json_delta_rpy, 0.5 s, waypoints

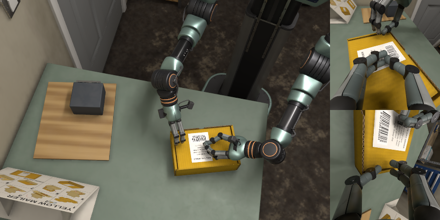R 548 -129 98, 43 44 -79, 55 56 61, 17, tips 0 -16 145, 12 18 146, -12 18 147. L 522 -17 97, 10 -87 -49, -99 -11 -1, 0, tips 0 6 144, 12 -3 146, -12 -6 145. Base. Camera 994 21 1278, -40 -18 -90, -44 90 1

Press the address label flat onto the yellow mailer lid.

{"right": {"position": {"x": 0.4, "y": 1.2, "z": -7.8}, "rotation": {"roll": 0.3, "pitch": 0.3, "yaw": 0.1}, "grip": 0.27, "thumb": {"thumb_x": 0.0, "thumb_y": -16.3, "thumb_z": 4.0}, "index": {"index_x": 0.0, "index_y": -0.1, "index_z": -0.1}, "middle": {"middle_x": 0.0, "middle_y": 0.2, "middle_z": 0.0}}, "left": {"position": {"x": -37.7, "y": -25.4, "z": -5.7}, "rotation": {"roll": -6.4, "pitch": -0.2, "yaw": -5.6}, "grip": 0.01, "thumb": {"thumb_x": 0.0, "thumb_y": -0.4, "thumb_z": -0.2}, "index": {"index_x": 0.0, "index_y": 0.0, "index_z": -0.6}, "middle": {"middle_x": 0.0, "middle_y": 1.6, "middle_z": 0.8}}, "base": {"forward": 0.1, "left": -0.5, "turn_left": 0.0}}
